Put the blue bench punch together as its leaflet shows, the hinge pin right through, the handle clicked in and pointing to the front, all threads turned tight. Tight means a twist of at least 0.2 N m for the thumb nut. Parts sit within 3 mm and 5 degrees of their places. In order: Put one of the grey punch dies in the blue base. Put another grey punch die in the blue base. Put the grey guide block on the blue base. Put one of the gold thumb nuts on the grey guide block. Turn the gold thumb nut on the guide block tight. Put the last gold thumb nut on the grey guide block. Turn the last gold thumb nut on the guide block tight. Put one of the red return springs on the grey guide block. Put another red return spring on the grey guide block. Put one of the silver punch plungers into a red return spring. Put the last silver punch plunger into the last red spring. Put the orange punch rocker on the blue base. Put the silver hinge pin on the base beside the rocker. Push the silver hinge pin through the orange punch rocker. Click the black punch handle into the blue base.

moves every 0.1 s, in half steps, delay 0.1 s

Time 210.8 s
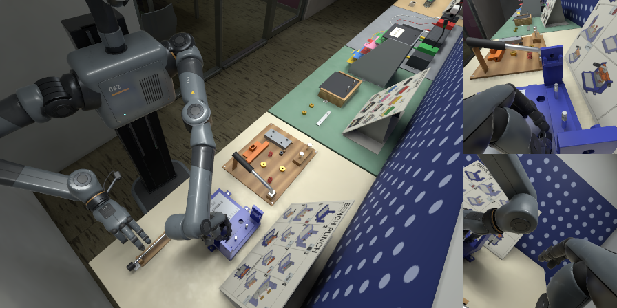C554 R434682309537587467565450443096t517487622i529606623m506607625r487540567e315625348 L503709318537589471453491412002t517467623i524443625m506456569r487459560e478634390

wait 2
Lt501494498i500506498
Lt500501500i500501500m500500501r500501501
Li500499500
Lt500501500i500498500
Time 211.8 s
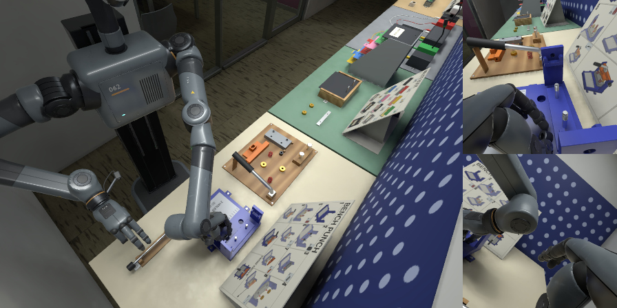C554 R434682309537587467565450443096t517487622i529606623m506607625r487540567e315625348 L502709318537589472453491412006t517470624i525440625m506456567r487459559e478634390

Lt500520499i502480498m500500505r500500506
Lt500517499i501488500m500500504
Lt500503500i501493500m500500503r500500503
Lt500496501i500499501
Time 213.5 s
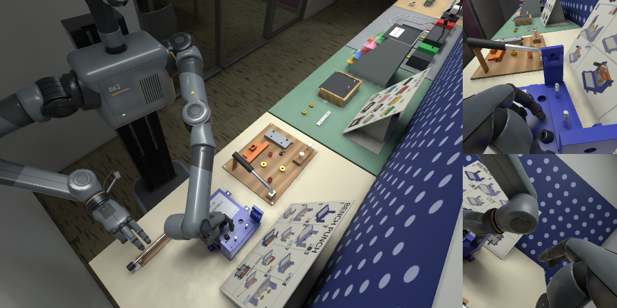C554 R434682309537587467565450443096t517487622i529606623m506607625r487540567e315625348 L502709318536589472453491412029t517485624i526422625m506456575r487459567e479634390

L495466508512512518500
L495478508511510517500i500502500
L497490505
L499498502501502503500
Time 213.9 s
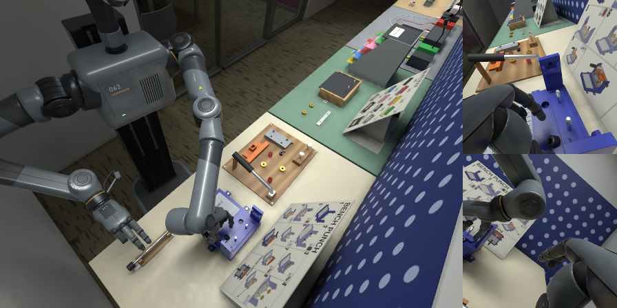C554 R434682309537587467565450443096t517487622i529606623m506607625r487540567e315625348 L501702320525594476448492415029t517484624i526423625m506456575r487459567e487629391

hold
hold
Li500498500
Lt500506501i501491501
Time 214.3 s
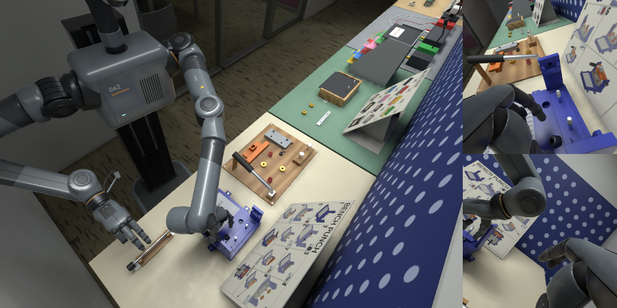C554 R434682309537587467565450443096t517487622i529606623m506607625r487540567e315625348 L501702320523594476447491416028t517484624i526423625m506456575r487459567e488629392

Lt500517501i502482501
Lt500523499i502479499
Lt500522497i502481497
hold
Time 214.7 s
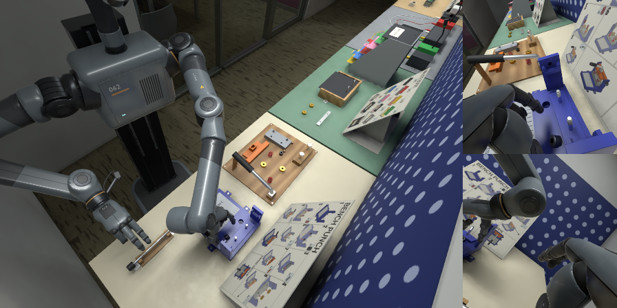C554 R434682309537587467565450443096t517487622i529606623m506607625r487540567e315625348 L501702320523594476447491416057t517503624i528403626m506456575r487459567e488629392

hold
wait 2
Lt500495501i499510501
Lt500489502i498516501
Lt500489502i498515498
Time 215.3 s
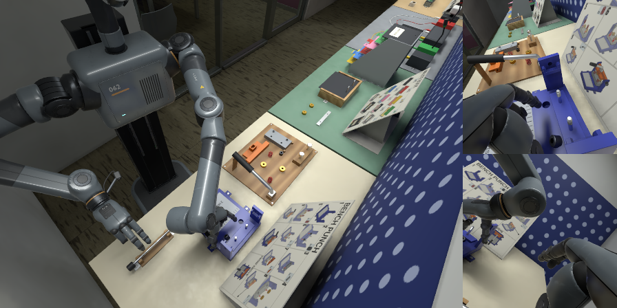C554 R434682309537587467565450443096t517487622i529606623m506607625r487540567e315625348 L501702320523594476447491416071t516513622i529395624m506456575r487459567e488629392

Lt500489499i499513490
Lt500489494i499512485
Lt500489490i499510488
Lt500488485i499509493
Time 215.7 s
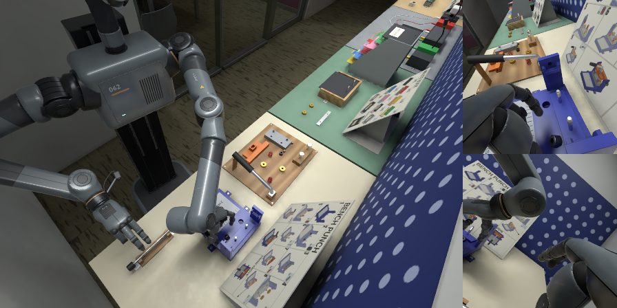C554 R434682309537587467565450443096t517487622i529606623m506607625r487540567e315625348 L501702320523594476447491416042t517496622i527419615m506456575r487459567e488629392

Lt501489489i500503498
Lt500492495
Lt500498502i499506499m500500499r500500499
Lt500498499i500502500m500501500r500501500
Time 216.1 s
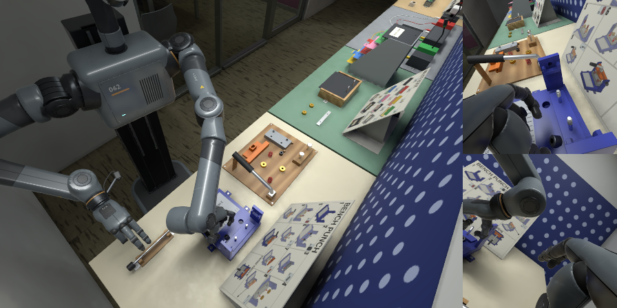C554 R434682309537587467565450443096t517487622i529606623m506607625r487540567e315625348 L501702320523594476447491416026t517484609i526426609m506456575r487459567e488629392

Lt501496497i500503499r500500499
Lt501489495i499507497m500500497r500500498
Lt500499499i500499500m500499500r500500501
L504506498r500500501
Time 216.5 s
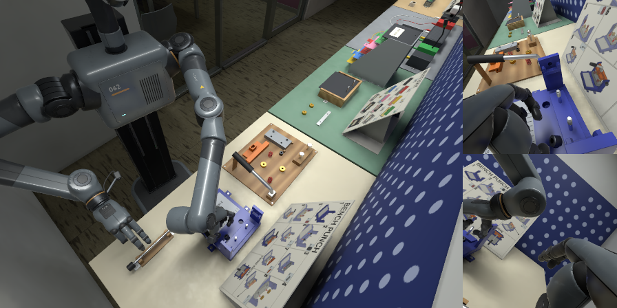C554 R434682309537587467565450443096t517487622i529606623m506607625r487540567e315625348 L501702320523594476447491416017t518478607i526431607m506457574r487460565e488629392

L508518491m500500502
L512528489i500498501
L510530488
L509526489
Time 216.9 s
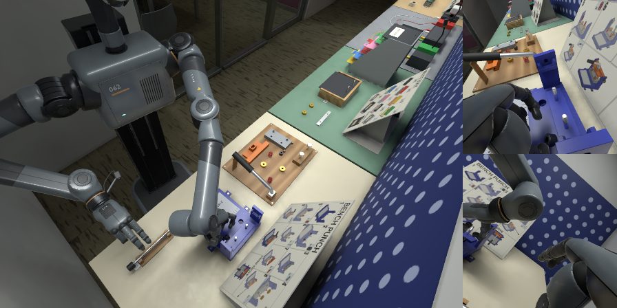C554 R434682309537587467565450443096t517487622i529606623m506607625r487540567e315625348 L502705318523594476447491415020t517479607i526428608m506456575r487460566e484631391

L504522493
L502520497
L501518498
L500514500e456504495
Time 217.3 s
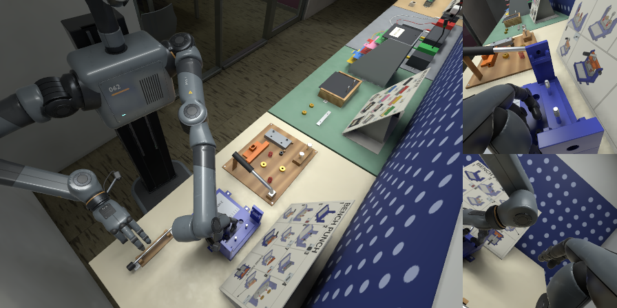C554 R434682309537587467565450443096t517487622i529606623m506607625r487540567e315625348 L504710317523594476447491416021t517479607i526428609m506456575r487460566e474634389

L499508502e472500496
hold
hold
hold
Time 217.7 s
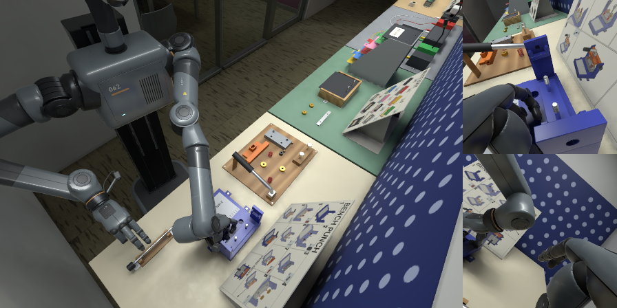C554 R434682309537587467565450443096t517487622i529606623m506607625r487540567e315625348 L504713317523594476447491416021t517479607i526428609m506456575r487460566e468634388

L501504503501502491500e509502501
L499506504501504484500e512506503
L500504500499502487500e508504503
hold
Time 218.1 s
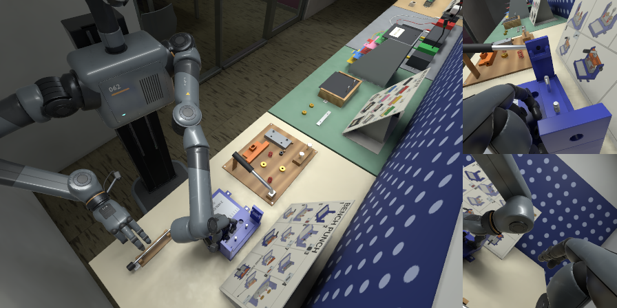C554 R434682309537587467565450443096t517487622i529606623m506607625r487540567e315625348 L504713317528593476445495416021t517479607i526428609m506456575r487460566e469635388

hold
hold
Lt500499501i500502500
Lt500496501i500505500
hold
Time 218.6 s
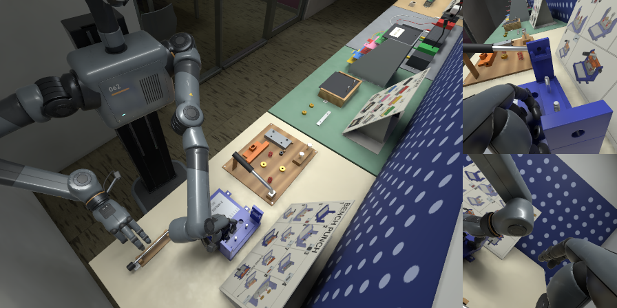C554 R434682309537587467565450443096t517487622i529606623m506607625r487540567e315625348 L504713317530592475445495416020t518479607i526429609m506456575r487460566e469635388

Lt500496500i500505500
Li499505500
Lt499498500i499505500
Lt499498500i499505500
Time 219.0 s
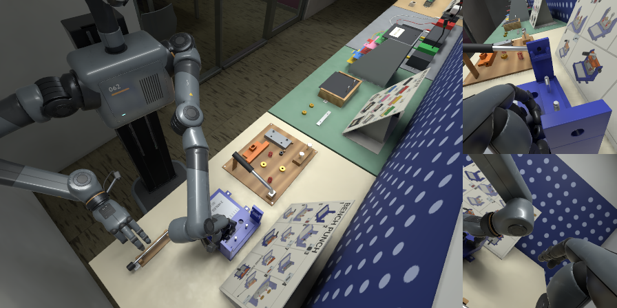C554 R434682309537587467565450443096t517487622i529606623m506607625r487540567e315625348 L504713317530592475445495416013t518475607i526436609m506456575r487460566e469635388

Lt499497500i499505500
Lt499496500i499505500
Lt499496500i500499500
Lt500496501i500499500
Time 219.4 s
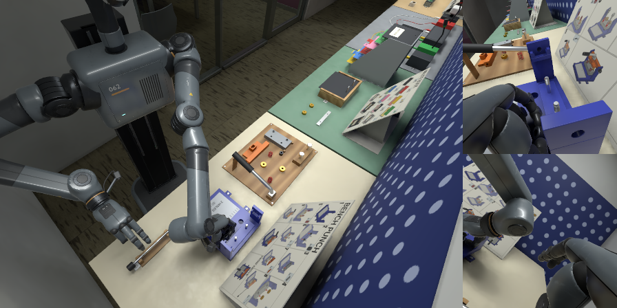C554 R434682309537587467565450443096t517487622i529606623m506607625r487540567e315625348 L504713317530592475445495416007t517472607i525441609m506456575r487460566e469635388

Lt500496501
Lt500501500i500502499
Lt500500499i500504498m500500498r500500499
Lt500499499i500505498m500500497r500500497
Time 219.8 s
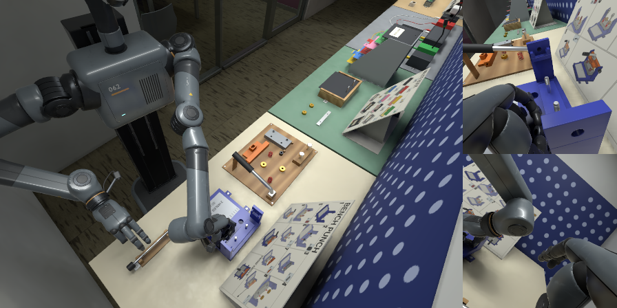C554 R434682309537587467565450443096t517487622i529606623m506607625r487540567e315625348 L504713317530592475445495416005t518469607i525440609m506456575r487460566e469635388

Lm500500497
Lt500497500m500500497r500500497
L500496500m500500497r500500497e506502502
L500494500m500500497r500500497e517506504
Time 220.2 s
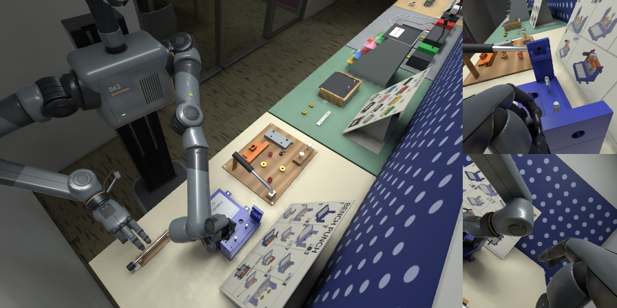C554 R434682309537587467565450443096t517487622i529606623m506607625r487540567e315625348 L504713317530592475445495416005t518470607i525441609m506456571r487460563e469635388

L500488500i500504499m500500497r500500497e527506506
L500484500i500503499m500500497r500499498e530504505
L499482502m500500499e530502505
L501484503r500499501e526502505
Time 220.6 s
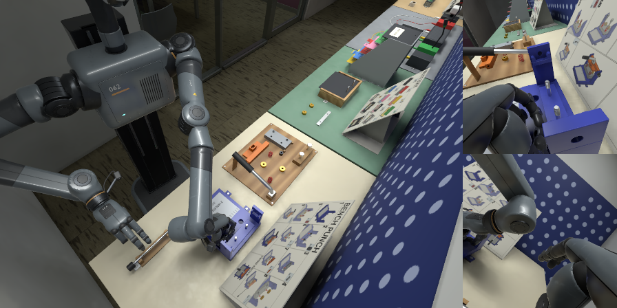C554 R434682309537587467565450443096t517487622i529606623m506607625r487540567e315625348 L504711317530592475445496416004t517469607i525441609m506456567r487459560e475636390

L501490503m500500501e515502503
L500496500e504500501
Le498498496
hold
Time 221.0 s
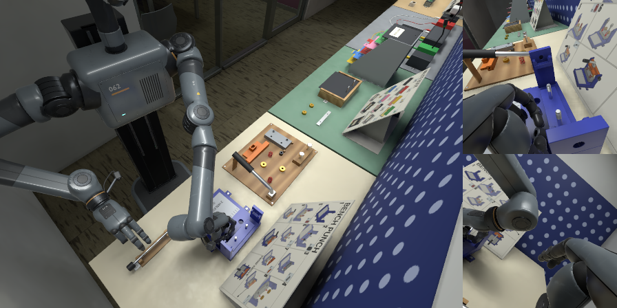C554 R434682309537587467565450443096t517487622i529606623m506607625r487540567e315625348 L504709317530592475445496416004t517469607i525441609m506456568r487458561e478636390

hold
L499492504506506502500
L499484509514514504500
L501486513520518506500
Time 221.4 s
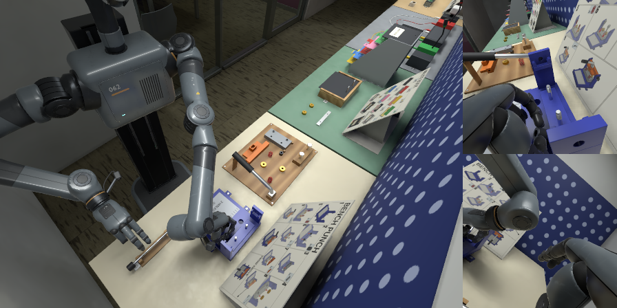C554 R434682309537587467565450443096t517487622i529606623m506607625r487540567e315625348 L504708318529593477443498418004t517469607i525441609m506456568r487458561e479636390

L500492514523522505500e515490503
L497494515524524506500
L500496514524524506500
L499498516524524506500
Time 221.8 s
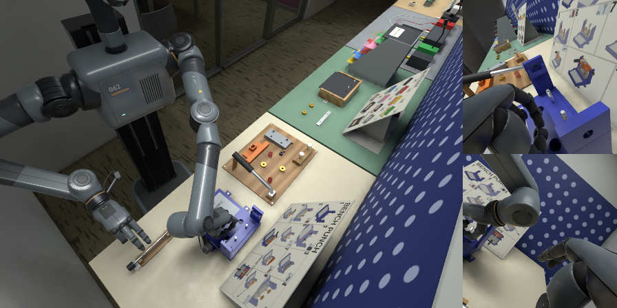C554 R434682309537587467565450443096t517487622i529606623m506607625r487540567e315625348 L503706321522597489430508429004t517469607i525441609m506456568r487458561e483634391

L499498516524522506500
L499500516523522508500
L497502515523524508500
L499502516524524506500
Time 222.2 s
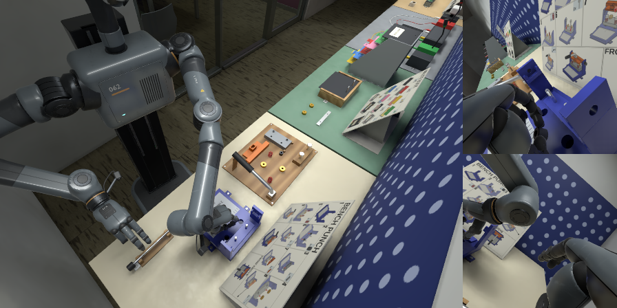C554 R434682309537587467565450443096t517487622i529606623m506607625r487540567e315625348 L503706325516599503418515445004t517469607i525441609m506456568r487458561e486634392

L498502513524524506500
L498504513524524506500
L497504515524524506500
L497506515524524506500
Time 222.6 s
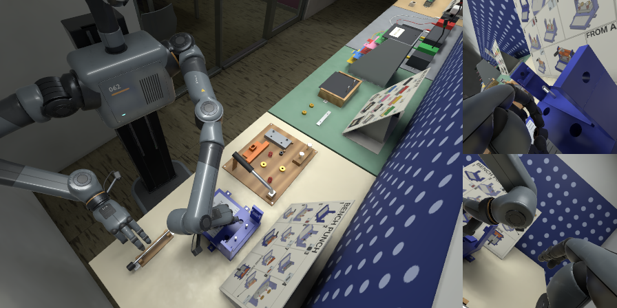C554 R434682309537587467565450443096t517487622i529606623m506607625r487540567e315625348 L502707329513597519409519464004t517469607i525441609m506456568r487458561e487634393

L497506515524524506500
L497508515524522506500
L497510515522522507500
L497512512519518508500
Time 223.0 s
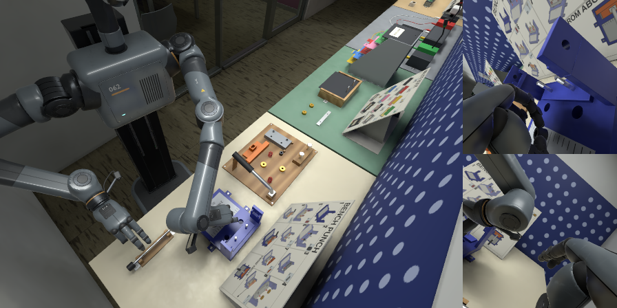C554 R434682309537587467565450443096t517487622i529606623m506607625r487540567e315625348 L502708332513593534403519484004t517469607i525441609m506456568r487458561e488634393

L499512509514514504500
L499508504
L499502502503502499500
hold
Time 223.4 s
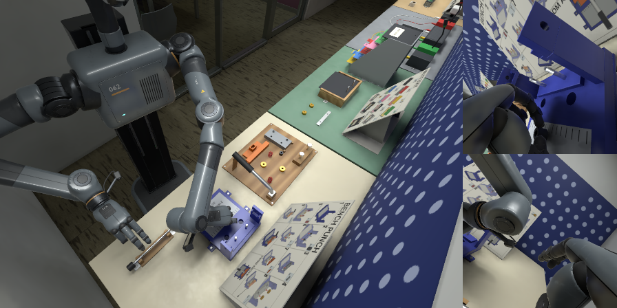C554 R434682309537587467565450443096t517487622i529606623m506607625r487540567e315625348 L501710334513590541402517494004t517469607i525441609m506456568r487458561e488635393

hold
L501502498
L500506500
hold
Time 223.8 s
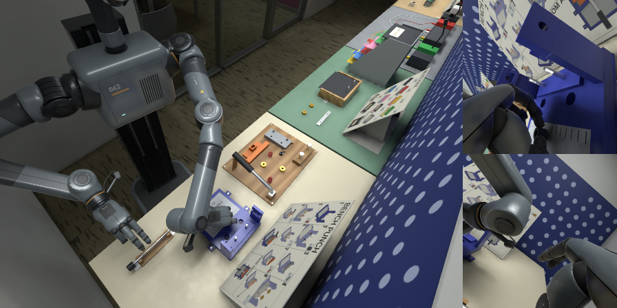C554 R434682309537587467565450443096t517487622i529606623m506607625r487540567e315625348 L501710334514590541402518494004t517469607i525441609m506456568r487458561e487635393

L500502500
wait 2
Lt500499500i500502499m500500501
Li500501500m500500501
Lt500501500i500499500m500500499
Lt500502500i500498500m500500499
Lt500503500i500498500
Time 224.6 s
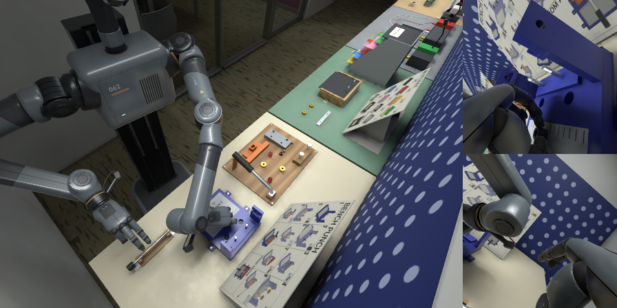C554 R434682309537587467565450443096t517487622i529606623m506607625r487540567e315625348 L501711334514590541402518494006t517470607i525440609m506456568r487458561e487635393

Lt500503500i500497500
Lt500506500i501493500m500500503r500501502
Lt500510501i501488500m500500505r500501504
Li501489499m500500505r500501504
Lt500505500m500500504r500500504
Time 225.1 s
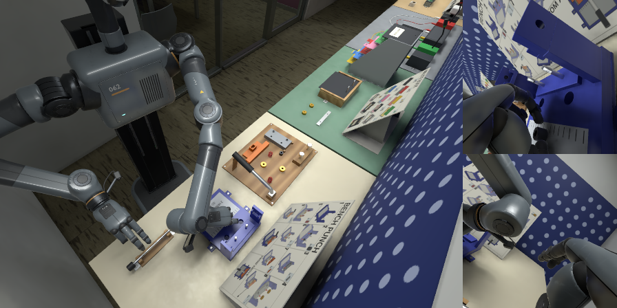C554 R434682309537587467565450443096t517487622i529606623m506607625r487540567e315625348 L501711334514590541402518494013t517475607i526435609m506456569r487459562e487635393

Li500497500r500500502
hold
L500496500m500500501r500500501
L499478502497500501500
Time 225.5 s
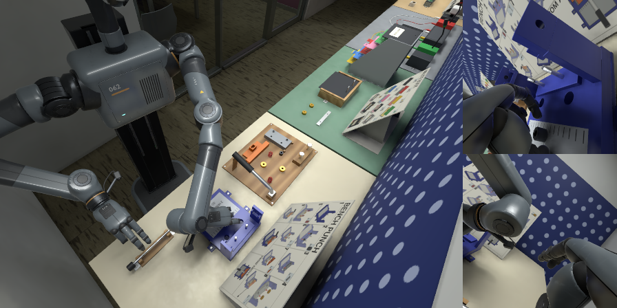C554 R434682309537587467565450443096t517487622i529606623m506607625r487540567e315625348 L501711334514590541402518494024t517481608i526426609m506456574r487459566e487635393

L499460502494496498500
L499464504485488497500
L497480508479482496500e529482510
L495488508474478495500e524480506
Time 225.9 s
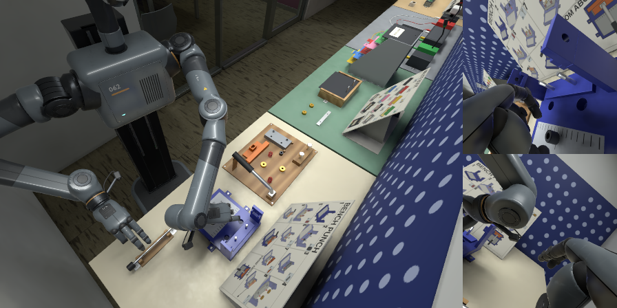C554 R434682309537587467565450443096t517487622i529606623m506607625r487540567e315625348 L501705334513592536402518489024t517482607i526426609m506456575r487459567e492632394

L493490507473476494500e524482511
L493492507471478493500e522488510
L495492508473478494500e521486509
L493492507473478494500e516484505
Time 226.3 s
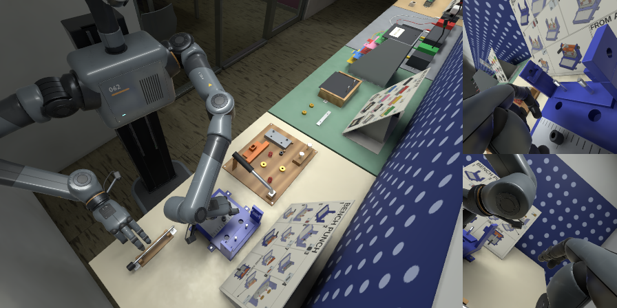C554 R434682309537587467565450443096t517487622i529606623m506607625r487540567e315625348 L500703335513597519407519470024t517482607i526426609m506456575r487459567e497629396

L493492507473476494500e516482508
L493494507473478494500e514480507
L493496507473478494500e511478505
L493494507473478494500e509478504
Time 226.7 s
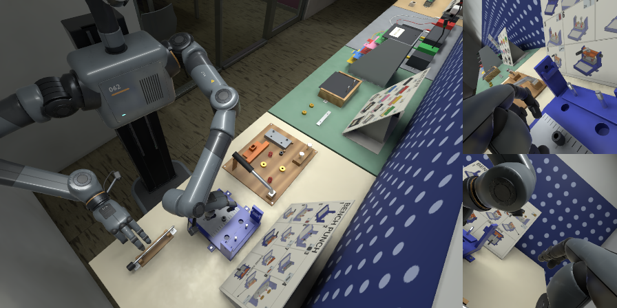C554 R434682309537587467565450443096t517487622i529606623m506607625r487540567e315625348 L498702336516599501414514451024t517482607i526426609m506456575r487459567e501625398

L493494507473478494500
L493496507473478494500
L493498507472476496500
L493498507472476496500
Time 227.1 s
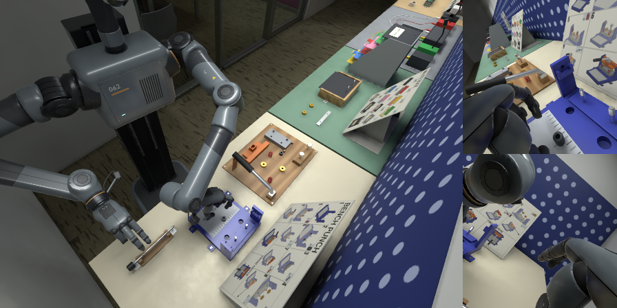C554 R434682309537587467565450443096t517487622i529606623m506607625r487540567e315625348 L497701337522596483424506435024t517482607i526426609m506456575r487459567e503622399

L492498509473478494500
L492498509474478492500
L491498506474480492500
L492500504477482495500
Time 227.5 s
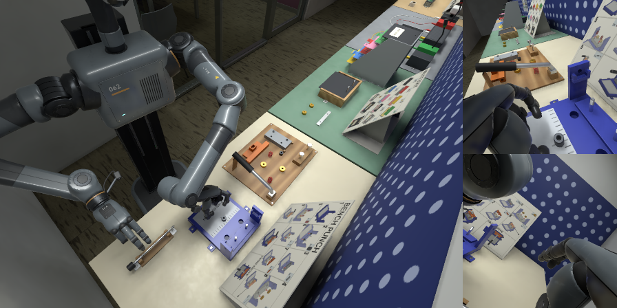C554 R434682309537587467565450443096t517487622i529606623m506607625r487540567e315625348 L496700338531590468436494423024t517482607i526426609m506456575r487459567e506623401

L495502504483486496500
hold
L500502500497498501500
hold
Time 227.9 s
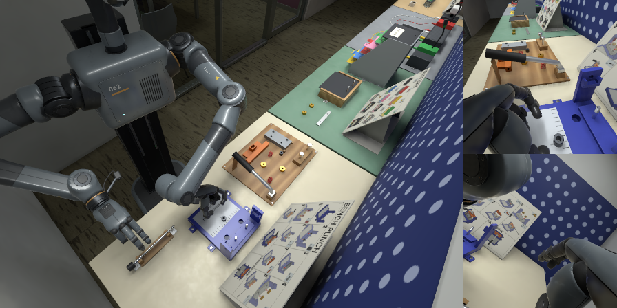C554 R434682309537587467565450443096t517487622i529606623m506607625r487540567e315625348 L495700339537584461444486418024t517482607i526426609m506456575r487459567e506624401

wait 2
Lt500502503i500497505
Lt500509511i501487513
Lt500521515i502476514
Lt500526511i502475508
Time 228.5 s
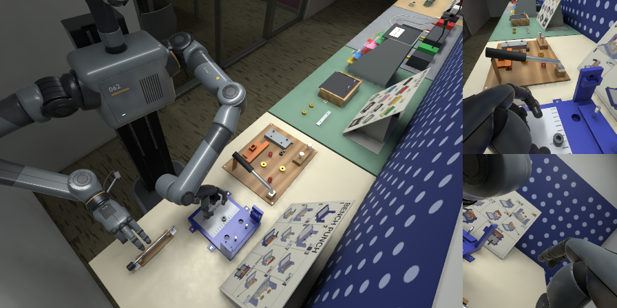C554 R434682309537587467565450443096t517487622i529606623m506607625r487540567e315625348 L495700339537584460444486418030t517484612i527421616m506456575r487459567e506624402

Lt500522504
Li501493499
Li500498500
hold
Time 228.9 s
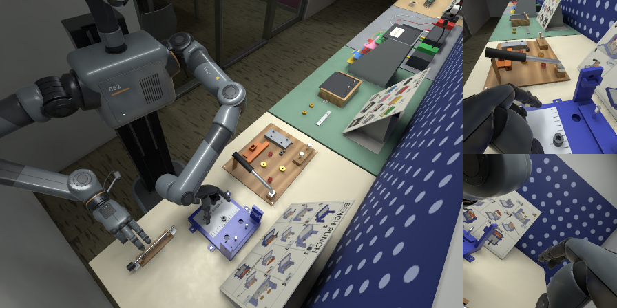C554 R434682309537587467565450443096t517487622i529606623m506607625r487540567e315625348 L495700339537584460444486418070t517512622i529395624m506456575r487459567e506624402

hold
Lt500498501i499508502
Lt500493502i499512502
Lt500489502i499511501
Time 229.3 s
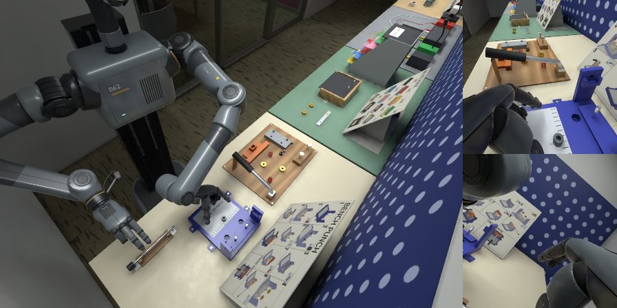C554 R434682309537587467565450443096t517487622i529606623m506607625r487540567e315625348 L495700339537584460444486418068t517512622i529399625m506456575r487459567e506624402

Lt500487501i499510500
Li499509499
Li499510500
Lt500495499i499510500
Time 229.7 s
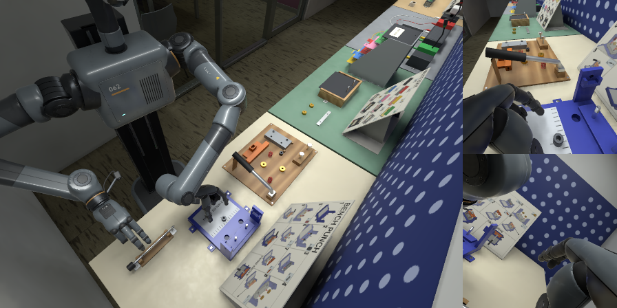C554 R434682309537587467565450443096t517487622i529606623m506607625r487540567e315625348 L495700339537584460444486418046t517497624i527413625m506456575r487459567e506624402

Lt500491500i499512500
Lt500490500i499511500
Lt500491500i500506500
Lt500492500i500506500
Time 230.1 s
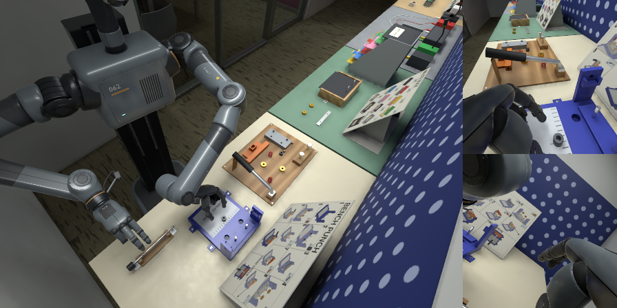C554 R434682309537587467565450443096t517487622i529606623m506607625r487540567e315625348 L495700339537584460444486418031t517489624i526427625m506456575r487459567e506624402

Lt500492500
Lt500491500
Lt500498499i500505499m500500499r500500499
Lt500499500i500500499m500500501r500501500
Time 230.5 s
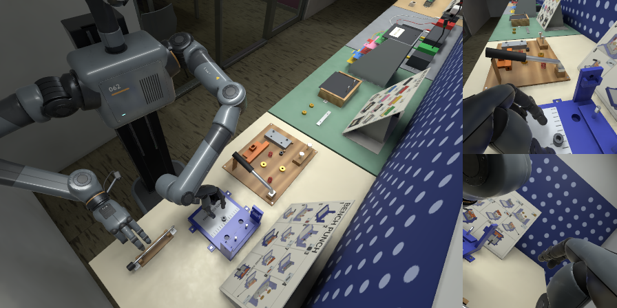C554 R434682309537587467565450443096t517487622i529606623m506607625r487540567e315625348 L495700339537584460444486418019t517479624i525431625m506456575r487459567e506624402

Lt500498500i500499500m500500501
L501500498
L511508490
L523516484m500500499r500499500
L523526484501502498500
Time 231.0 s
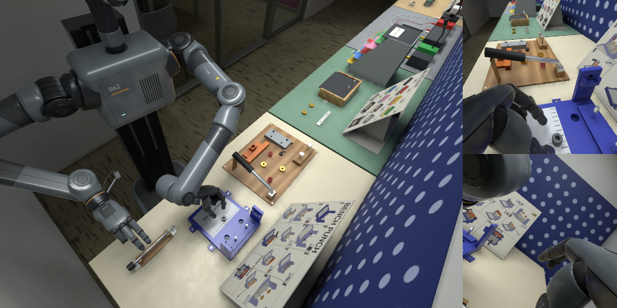C554 R434682309537587467565450443096t517487622i529606623m506607625r487540567e315625348 L496701338537584460444486418017t517477624i526431625m506456576r487460567e506624401

L516530487
L507528493
L504524498
L502516501
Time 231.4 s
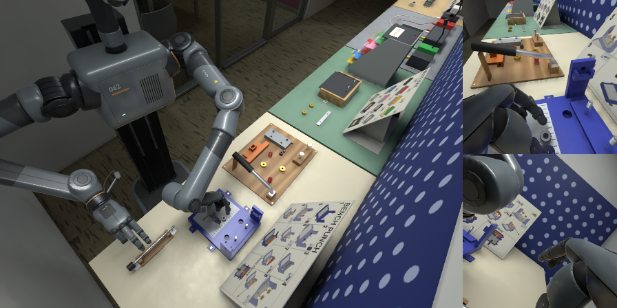C554 R434682309537587467565450443096t517487622i529606623m506607625r487540567e315625348 L499707335537584461444487419017t517477624i526431625m506456575r487459567e504627400

hold
hold
hold
Lt500494500i500505500
hold
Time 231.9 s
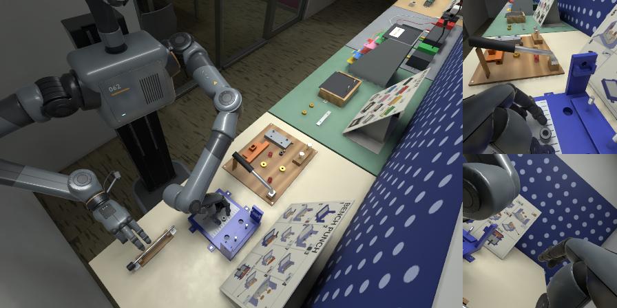C554 R434682309537587467565450443096t517487622i529606623m506607625r487540567e315625348 L499709335537584460443487419017t517477624i526431625m506456575r487459567e503628400

Lt500494500i500506500
Lt500495500i500506500
Lt500495500i500506500
Lt500495500i500506500
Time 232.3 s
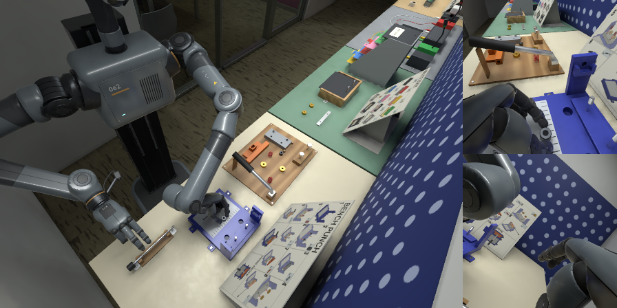C554 R434682309537587467565450443096t517487622i529606623m506607625r487540567e315625348 L499709335537584460443487419008t517471624i525436625m506456575r487459567e503628400

Lt500497499i500504499
Lt501493497i500507497m500500498r500500498
Lt501489496i499511495m500500497r500500497
Lm500500497
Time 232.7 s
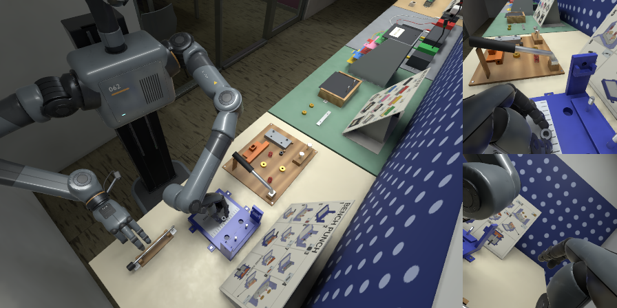C554 R434682309537587467565450443096t517487622i529606623m506607625r487540567e315625348 L499709335537584460443487419005t517469624i525440625m506456574r487459566e503628400

L501488496t502488497i499511496m500500497r500500497
L502468487t503492498i500507498m500500497r500500497
L507466464t503495499i500504499m500500497
L512482434m500500497r500500497
